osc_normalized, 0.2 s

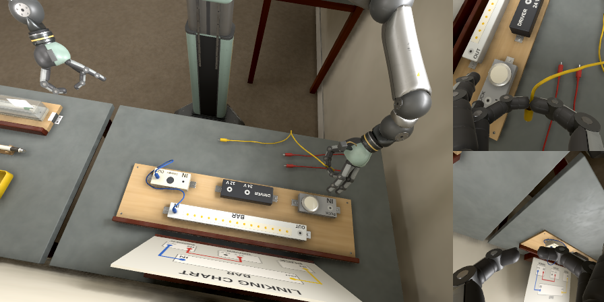R 477 -346 1064, 44 31 -84, -69 72 -10, 22, tips 0 -21 129, 23 103 129, 0 19 131, -23 103 129. L 561 521 985, 25 -45 -85, -95 -27 -14, 0, tips 0 11 128, 23 -76 146, 0 -6 130, -23 -75 146. Base. Camera 937 195 1722, -46 -2 -89, -16 99 6

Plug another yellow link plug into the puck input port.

[-0.002, 0.001, 0.001, 0.000, 0.000, 0.000, 0.64, 0.000, 0.000, 0.000, 0.000, 0.000, 0.000, 0.000, 0.000, 0.000, 0.000, 0.000, 0.000, 0.165, 0.121, -0.018, -0.184, -0.106, 0.444, 1.00, 0.000, -0.024, -0.021, 0.000, -0.007, -0.003, 0.000, 0.025, -0.039, 0.000, -0.006, -0.001, 0.000, 0.000, 0.000]
